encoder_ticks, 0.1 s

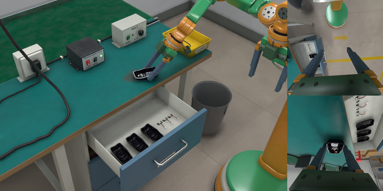R joints 38 100 -63 107 58 -38 58, 373 -455 186, 53 -25 -81, 46 89 2, 53. L joints 112 -4 -76 85 -68 103 -85, 274 -53 352, 0 0 -100, 0 100 0, 80. Torso joints 675. Camera 1041 244 961, -50 -54 -68, -75 66 2
2483,3182,1330,3263,2703,1613,2708,53,3327,2001,1186,3017,1273,3224,1078,80,675

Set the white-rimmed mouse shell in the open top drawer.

2482,3182,1330,3264,2702,1613,2710,49,3327,2001,1186,3017,1273,3224,1078,80,675
